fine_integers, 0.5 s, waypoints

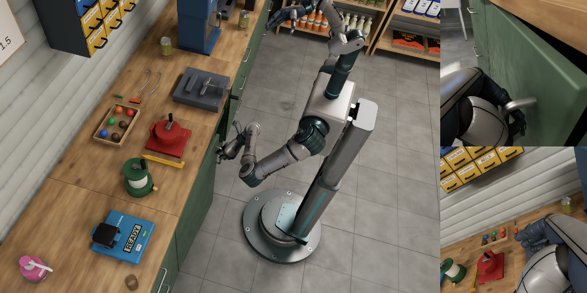R 349 -167 896, 11 88 -46, 97 -20 -15, 93, tips 15 -10 122, 21 103 119, 4 105 123, -13 105 119, -28 102 98. L 468 122 272, 64 2 -77, 2 -100 -1, 0, tips 18 -44 120, 21 -54 120, 6 -36 87, -8 -31 78, -18 -32 70. Camera 136 1165 1804, 18 -57 -80, -92 -38 7
34899,-16749,89593,-17619,-13016,-9138,9310,1486,-979,12202,2127,10342,11905,395,10509,12290,-1254,10540,11945,-2836,10151,9842,46827,12175,27188,-29409,-246,-10727,0,1784,-4420,11952,2102,-5374,12019,599,-3642,8657,-825,-3111,7814,-1806,-3190,7028

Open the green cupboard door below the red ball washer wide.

35005,-16783,89582,-17624,-13008,-9131,9310,1481,-970,12204,2128,10337,11907,393,10506,12291,-1256,10535,11947,-2837,10149,9843,46083,12149,27087,-29450,-68,-10726,0,1907,-5994,11120,2022,-4395,11635,611,-3630,8655,-825,-3099,7770,-1776,-3216,7087
